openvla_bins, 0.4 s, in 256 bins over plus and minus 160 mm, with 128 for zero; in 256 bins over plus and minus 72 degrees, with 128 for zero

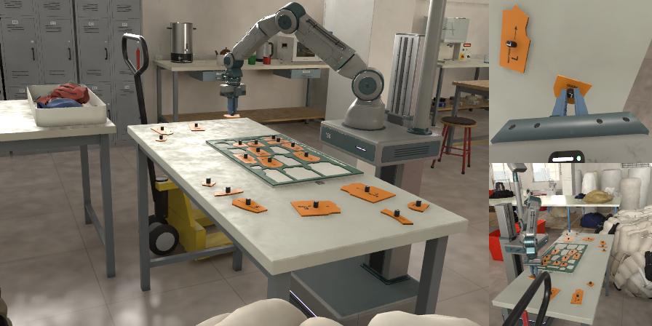R -54 -227 2156, -3 95 30, 79 -16 59, 13. Base. Camera 1329, 4 -95 -30

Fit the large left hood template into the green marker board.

135 151 45 129 80 113 0 128 128 128
